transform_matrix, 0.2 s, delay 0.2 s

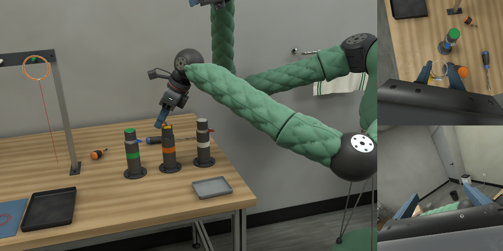R 774 -135 567, 56 83 -7, 80 -56 -19, 110. L 955 -158 211, 42 -26 -87, -52 -85 0, 40. Camera 1218 856 609, -31 -88 -37, -93 35 -6
right matrix: 0.200 0.804 0.560 0.774 -0.052 -0.562 0.825 -0.135 0.978 -0.195 -0.071 0.567; gripper: 0.110
left matrix: 0.742 -0.522 0.421 0.955 -0.452 -0.853 -0.262 -0.158 0.496 0.004 -0.868 0.211; gripper: 0.040

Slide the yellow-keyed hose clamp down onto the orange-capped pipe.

right matrix: 0.200 0.804 0.560 0.774 -0.051 -0.562 0.825 -0.135 0.979 -0.193 -0.071 0.567
left matrix: 0.845 -0.239 0.479 0.931 -0.206 -0.971 -0.122 -0.203 0.494 0.004 -0.869 0.212; gripper: 0.036
